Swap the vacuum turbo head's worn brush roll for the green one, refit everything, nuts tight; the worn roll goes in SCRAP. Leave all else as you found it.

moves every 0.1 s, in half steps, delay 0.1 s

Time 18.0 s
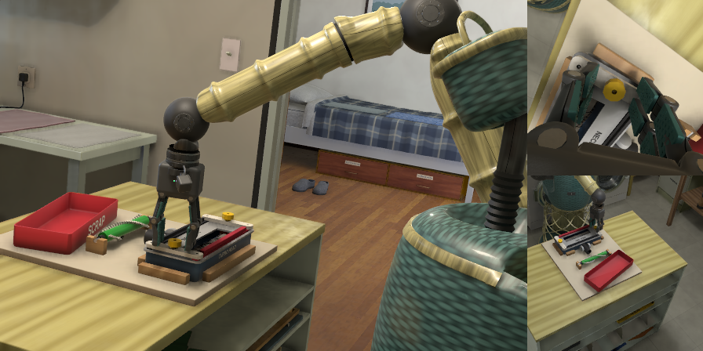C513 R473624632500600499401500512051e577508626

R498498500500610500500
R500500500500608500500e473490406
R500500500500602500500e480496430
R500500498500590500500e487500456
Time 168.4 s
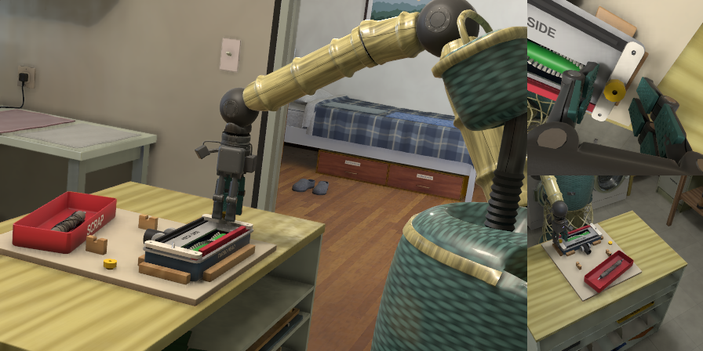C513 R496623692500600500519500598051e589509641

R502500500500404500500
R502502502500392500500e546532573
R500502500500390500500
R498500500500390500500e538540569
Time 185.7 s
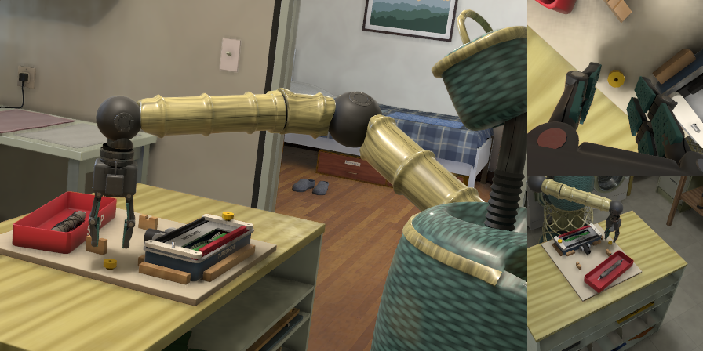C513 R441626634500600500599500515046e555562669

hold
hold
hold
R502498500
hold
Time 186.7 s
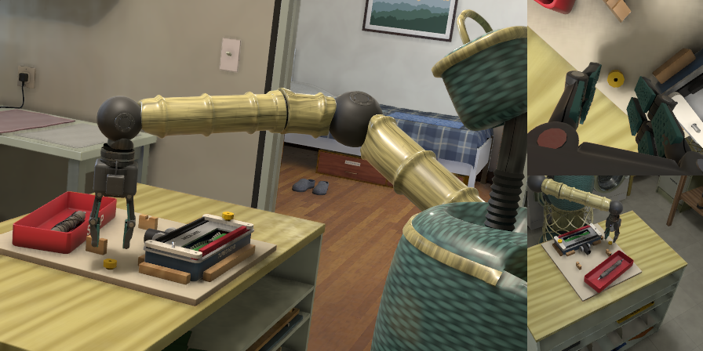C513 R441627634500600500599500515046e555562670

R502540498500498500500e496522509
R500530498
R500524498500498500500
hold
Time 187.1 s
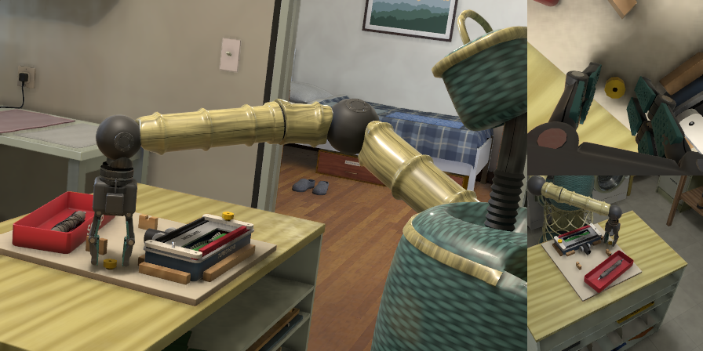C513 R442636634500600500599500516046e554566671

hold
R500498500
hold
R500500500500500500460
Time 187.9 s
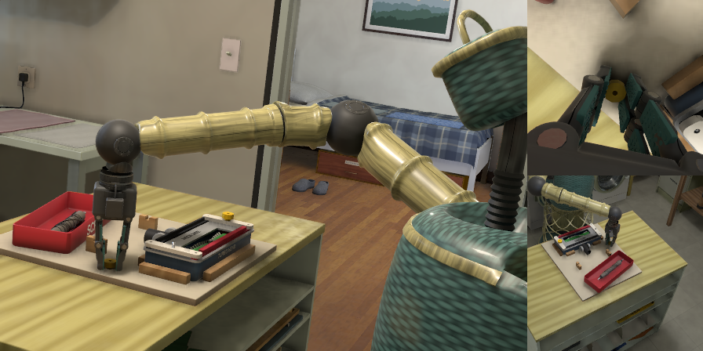C513 R442637634500600500599500517021e554567672

hold
R500498500
R500486500
R500470500500498500500
R500452498500480500500
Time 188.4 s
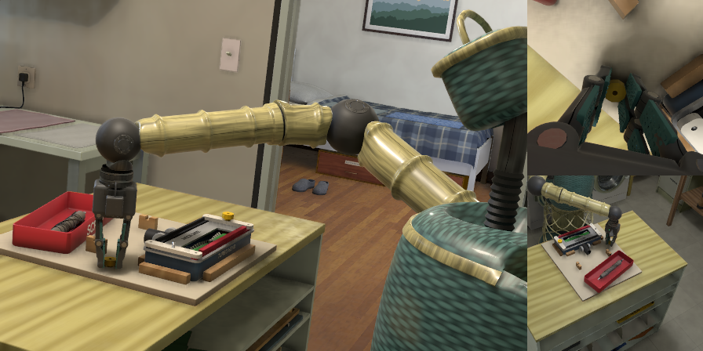C513 R442635634500600500599500517021e554566671

R502438498500460500500e506490499
R515426499500440500500e515490507
R531424500500428500500e527488516
R555440499500422500500e545488530
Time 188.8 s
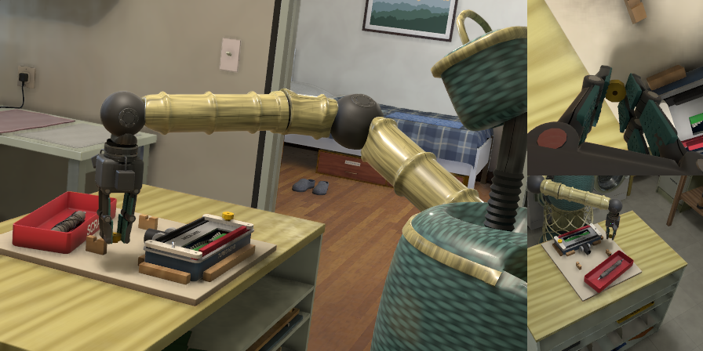C513 R444621634500600500587500550021e556563672

R578462498498420500500e558496543
R590482499498420500500e565506551
R592496499498422498500e565516551
R584502499498422498500e558522547
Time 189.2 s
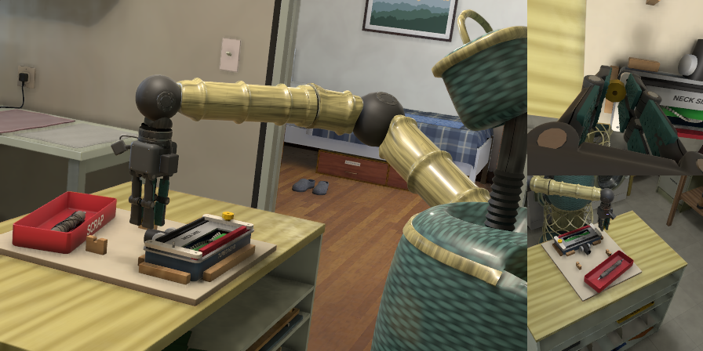C513 R461614634499600500544500590021e569562680

R574504499498422498500e551524541
R553510499498434498500e535524530
R533514497498450500500e518524520
R513512497500472500500
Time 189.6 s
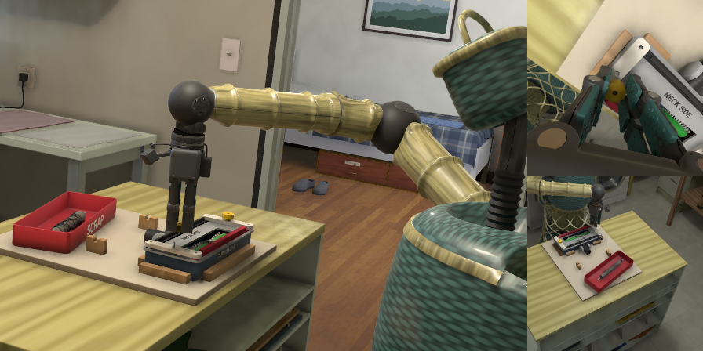C513 R474615634499600500497500600021e580566689

hold
hold
R500500500
R498502502
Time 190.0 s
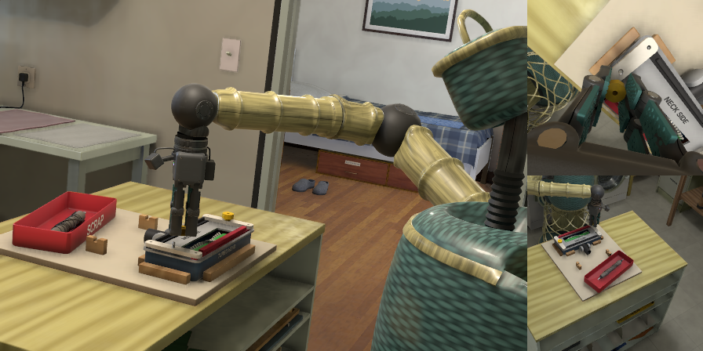C513 R476616633500600500484500599021e581568690

R487506501
R478512499500500498500
R480514500
R490514500500500500500
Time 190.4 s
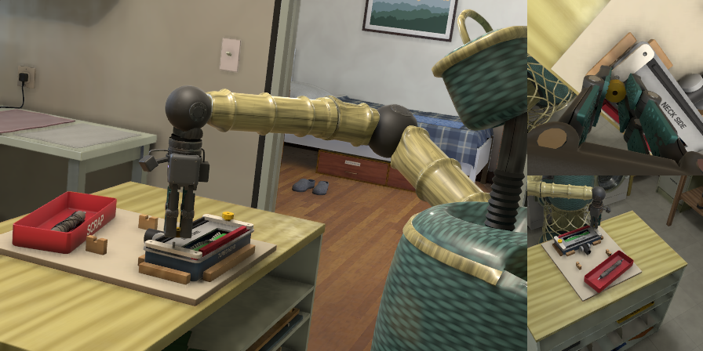C513 R473618634501600500484500599021e579569689

R498512500
R500512500
R500512500
R500512498
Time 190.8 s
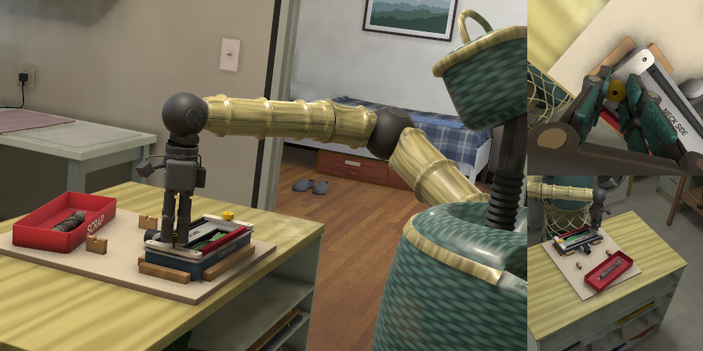C513 R472621634500600500484500599021e577570689

hold
R500502500
R500500500
hold
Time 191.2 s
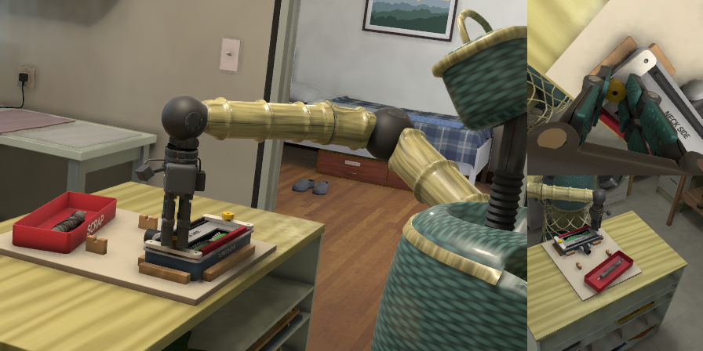C513 R472622634500600500484500599021e577570689

hold
R500502500
R500506500498508500500e498508502
R500508500500544500500e500498498
R500508500500584498500e504480493
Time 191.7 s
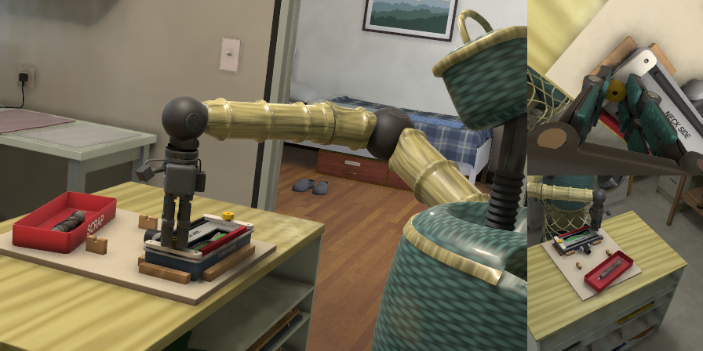C513 R472622634500600500487500599021e577571689

R500508500500602498500e506472491
R500508500500606498500e506468489
R500508500500606498500e507462485
R500508500500608498500e506462483
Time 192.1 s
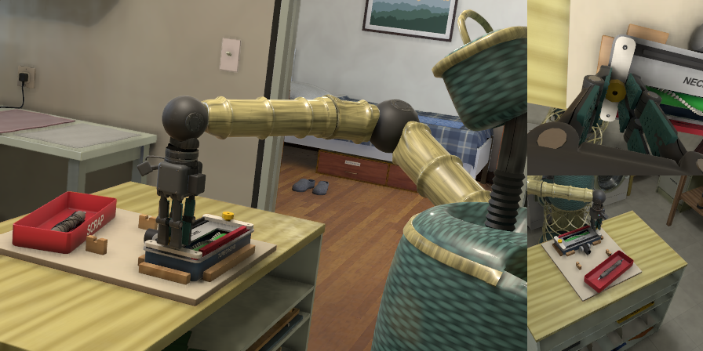C513 R472622634500600500553500585021e579565687

R500508500500608498500e504462482
R500508500500606498500e504460480
R500508500501608496500e503460478
R500508500501606496500e501460476
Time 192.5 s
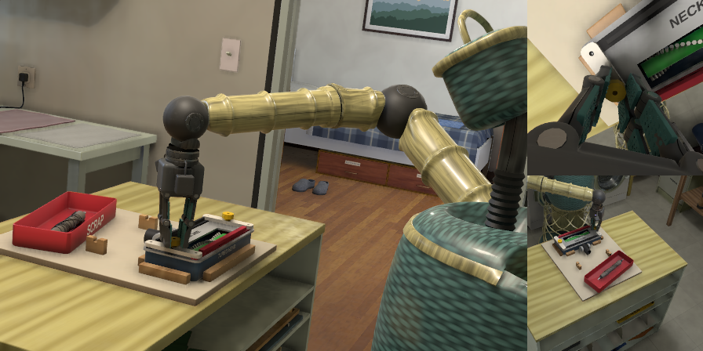C513 R472622634499600499595501531021e581556684

R500508500501608496500e502456472
R500508500501610496500e500454469
R500508500501612496500e499452465
R500506500501614496500e500450461
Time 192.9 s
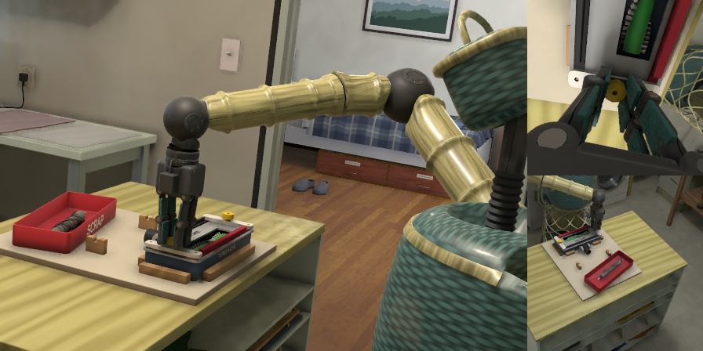C513 R472623633499600499583500444021e582546678

R500506500501612496500e498452459
R500506500500612498500
R498506500500612498500e496450452
R498506500501610496500
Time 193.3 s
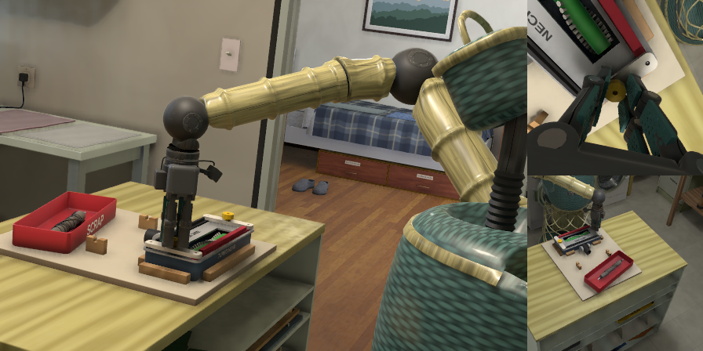C513 R472623633499600499524500403021e582535669

R500506502500612498500e494450443
R500506502500614498500
R500506502500612498500e491452435
R498506502502612498500
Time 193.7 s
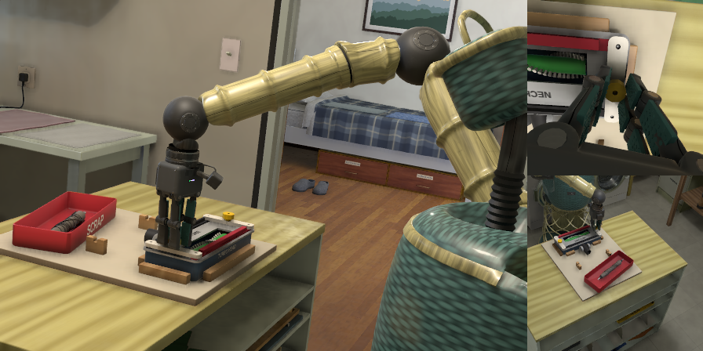C513 R472623633500600499435499424021e582524657

R498506502502612498500e486454421
R498506502502610498500
R498506502500610498500e481460414
R498504502500614498500e478464410
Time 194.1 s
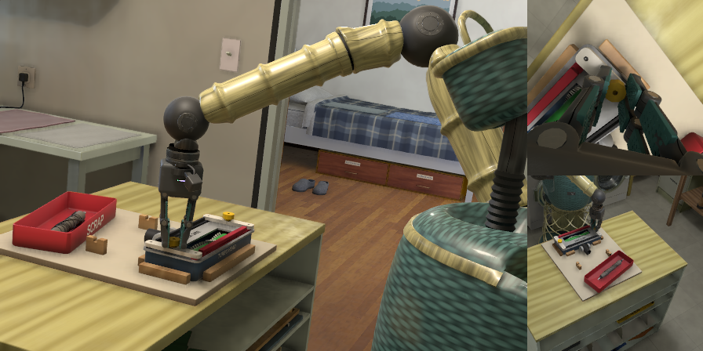C513 R472623633500600499401499486021e580514641

R498504502502612498500e477468405
R498504502502612498500
R498504502500612498500e470478400
R498504502500612498500e470486402
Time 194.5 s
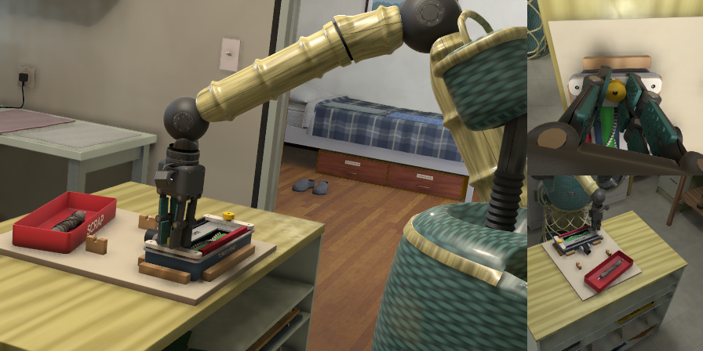C513 R472623633500600499431500572021e575507622

R498504502502586498500
R498504502502542498500
hold
hold
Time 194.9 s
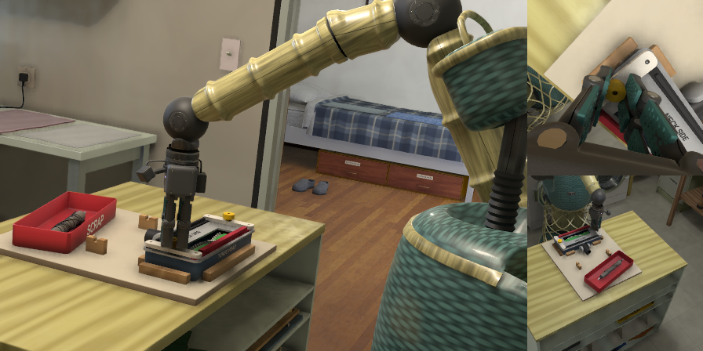C513 R472624633500600499484501599021e571504606

R498504502500500500530
hold
hold
hold
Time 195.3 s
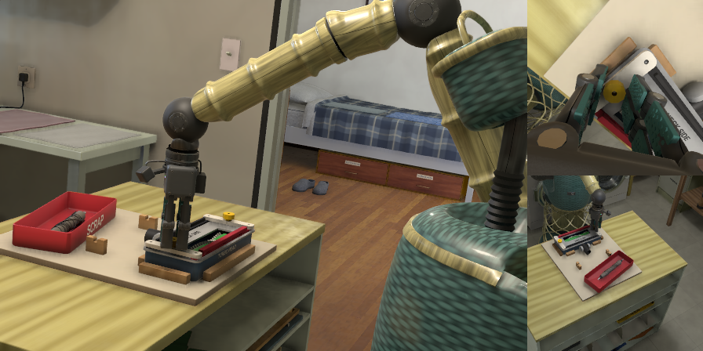C513 R472624633500600499484501599042e571505606

R500498498502492500500
R500500500502454500500e511502543
R500500500500412500500
R501500504498394500500e524518597
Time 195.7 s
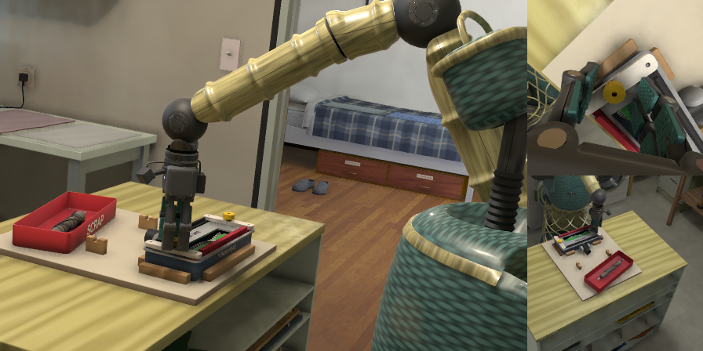C513 R472624633500600500470500595051e572505610

R502500500500390500500
R500500498500390500500e521528594
R500500498500390500500
R500502502498390500500e515540591
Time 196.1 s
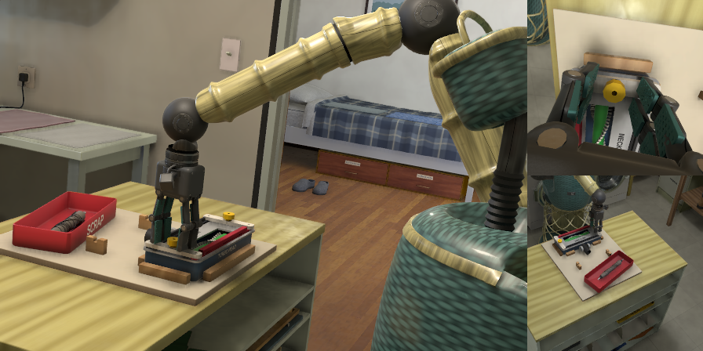C513 R472624633500600500410500543051e577509630

R500500500500390500500e514544589
R500500500500390500500
R500500500498392500500e509548575
R500500498498390500500
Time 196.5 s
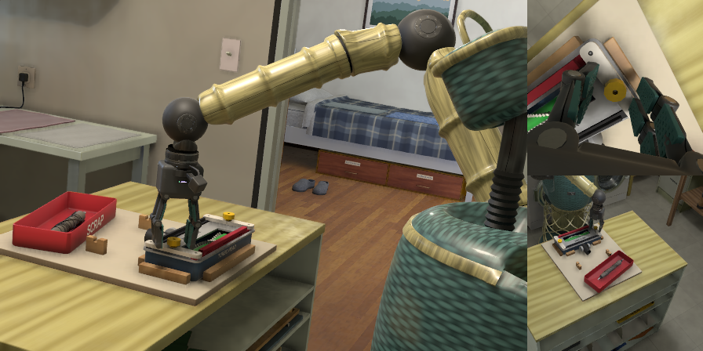C513 R472624633500600500408500461051e580518648

R500502500500390500500e506552567
R500500498500390500500
R500500500500392500500e502554558
R500500500500390500500
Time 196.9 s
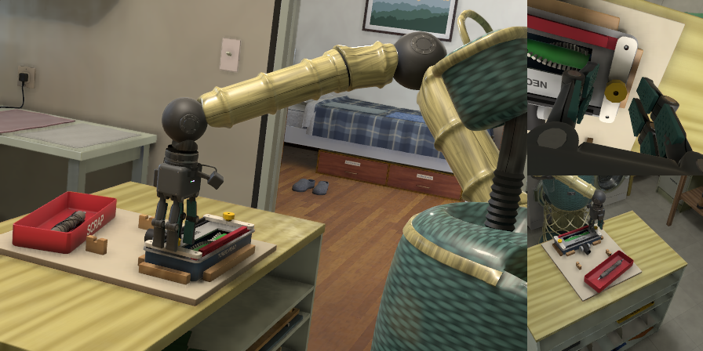C513 R472623633500600500467500406051e581529663

R500502500498390500500e500554549
R500500498498390500500
R500502498498390500500e498552540
R500500498498388502500
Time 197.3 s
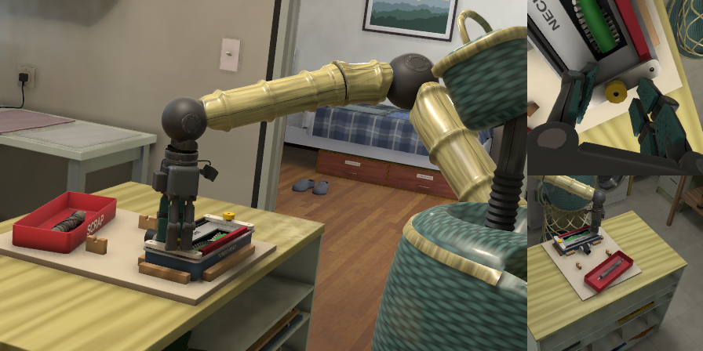C513 R472623634500600500547500412051e581540673

R500502500500390502500e495550534
R500500500500394502500
R500500498500394500500e493546525
R500500498500394500500
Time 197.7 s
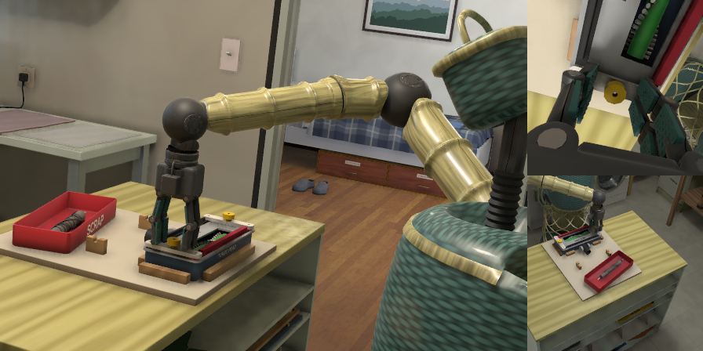C513 R472623634500600500597500476051e581551681

R500502500498394500500e493544521
R500500500498396500500e493544521
R500500500500396502500
R498500500500394502500e493538515
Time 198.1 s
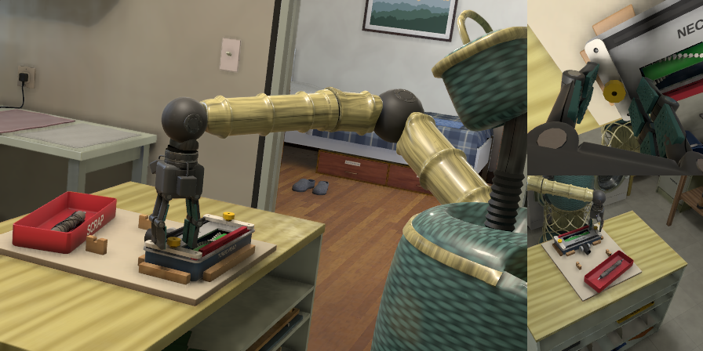C513 R472623634501600500590500544051e579561686

R500500498500396500500
R500500500498396500500e491538512
R500498498498394502500e493542515
R500500498500418502500
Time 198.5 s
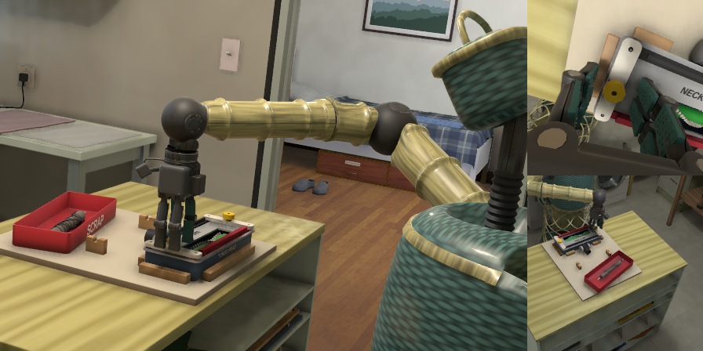C513 R472623634500600500521500598051e578569689

R500502498500460500500
hold
hold
hold
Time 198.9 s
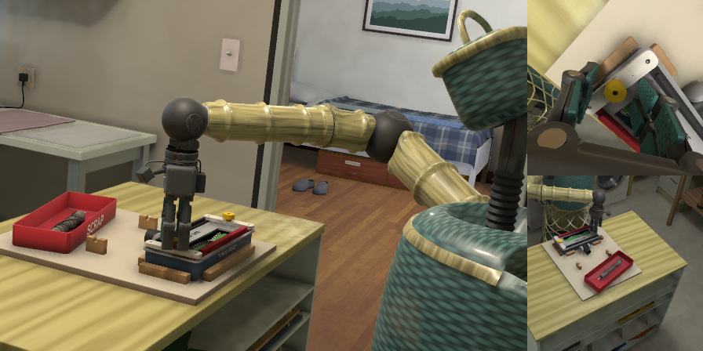C513 R472623634500600500484500599051e577572690

R500498500500500500460
R498498500500500500460
R500500500500500500460
R500500500500500500462
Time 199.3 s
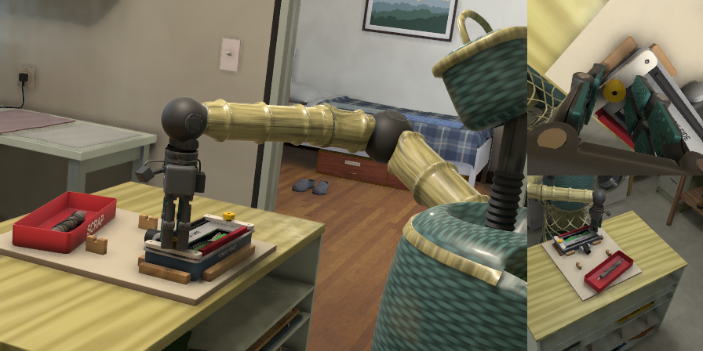C513 R472623634500600500484500599025e577572690

R500500500
hold
R500500500500524500500e500496498
R500500500502566500500e503482495
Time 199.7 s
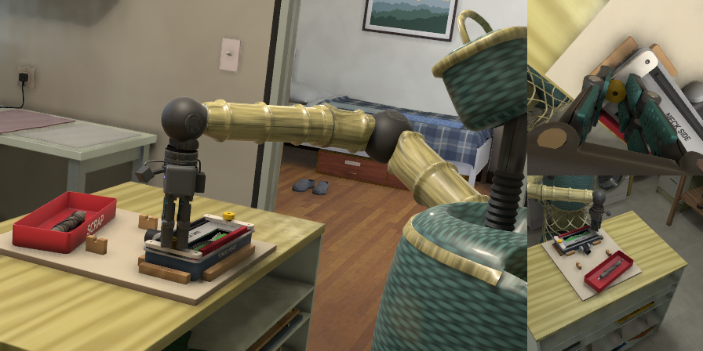C513 R472623634500600499486501599021e577572690

R500500500502596498500
R500500500502606498500e507462487
R500500500502606498500
R500500500503606497500e504462482
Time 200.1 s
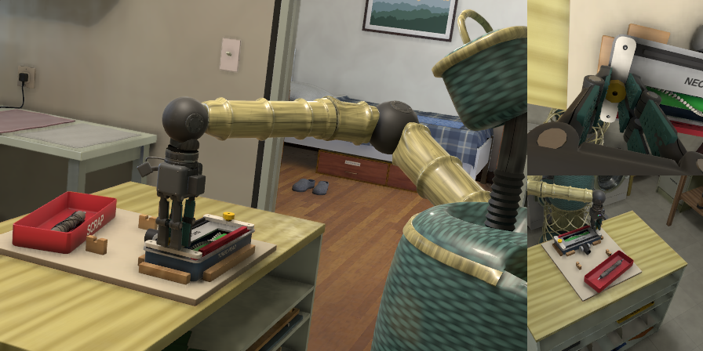C513 R472623634500600499553501585021e579567688

R500500500503606497500
R500500500503604497500e504460480
R500500500503606497500
R500500500503604497500e503456476
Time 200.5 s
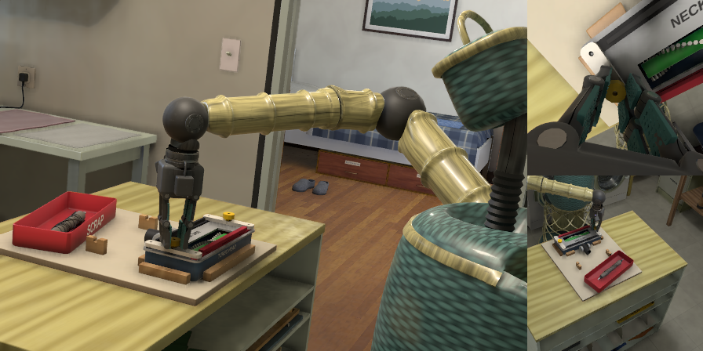C513 R472623633499600499598501520021e580558685

R500500500501606496500
R500500500501608496500e502454472
R500500500501610496500e500456469
R500500500503610497500e501452465
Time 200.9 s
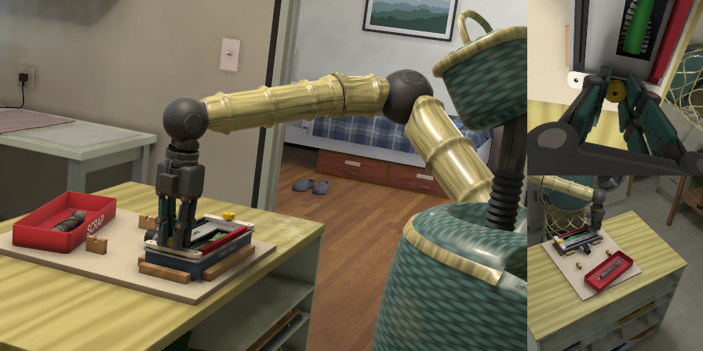C513 R472623633499600499582500443021e581548679

R500500500503612497500
R500500500500610498500e500448459
R500500500500610498500e501452457
R500500500500610498500e498450453
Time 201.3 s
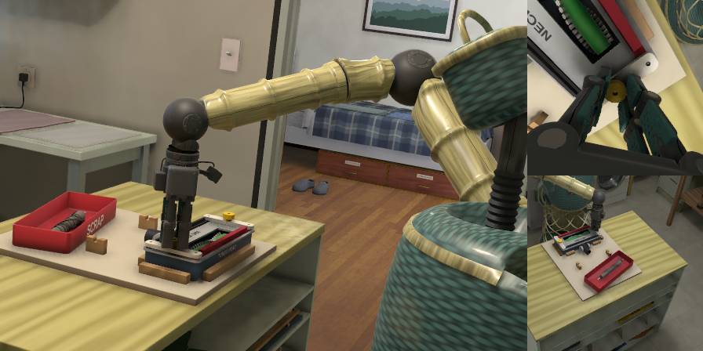C513 R472623633499600500514500401021e582537671

R500498500500612498500
R500498500500610498500e496450442
R500498500500610498500
R500498502500610498500e492450433
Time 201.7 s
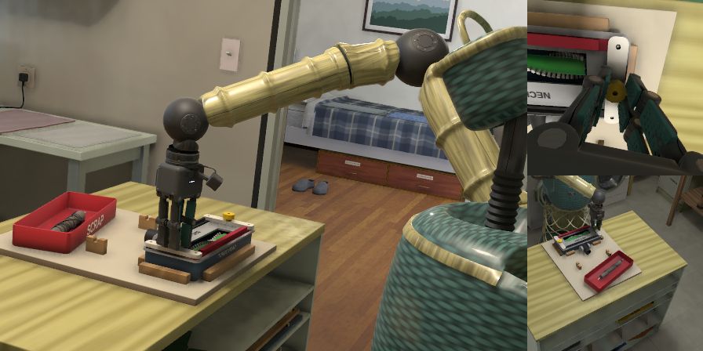C513 R472624633499600499435499424021e582526660

R500498500500612498500e488452430
R500498500500612498500
R500498500502610498500e487456417
R500498500502610498500
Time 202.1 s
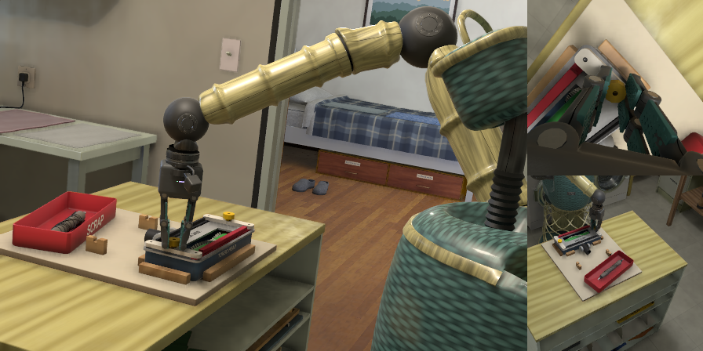C513 R472624633500600499400500498021e580515645

R500498502502610498500e482464410
R500498500500610498500
R500498500500610498500
R500498500502612498500e474478400
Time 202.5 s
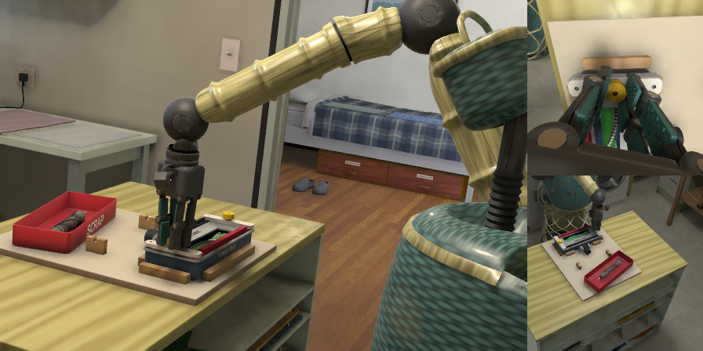C513 R472624633500600499431501573021e576508626

R500498500502604498500
R500498500502564498500
hold
R502498502500502500500
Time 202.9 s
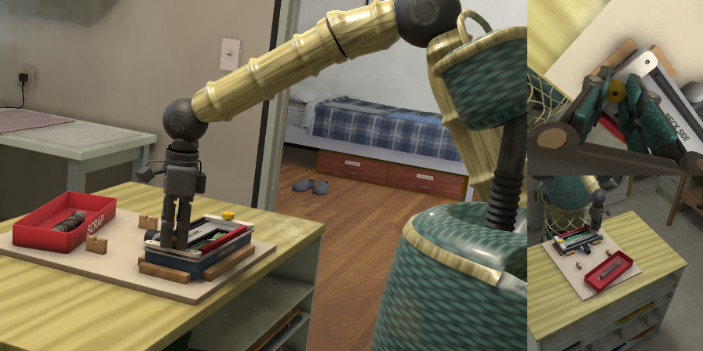C513 R472624633500600500485500599021e572504609

hold
hold
R500500500500500498530
hold
